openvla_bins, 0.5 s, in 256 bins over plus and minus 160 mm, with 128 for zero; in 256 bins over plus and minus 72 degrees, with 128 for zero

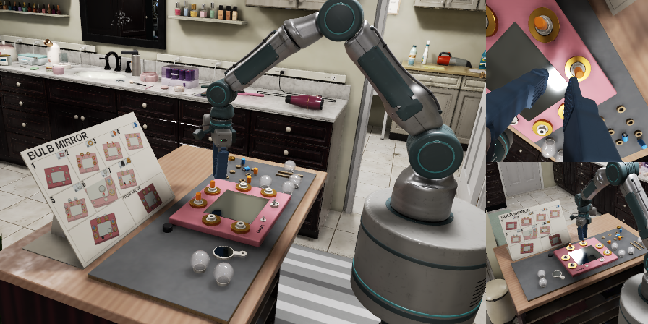R -76 32 1269, -7 93 36, -23 -37 90, 27. Base. Camera 609, 6 -93 -37

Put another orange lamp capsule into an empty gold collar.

174 114 200 128 128 128 78 128 128 128
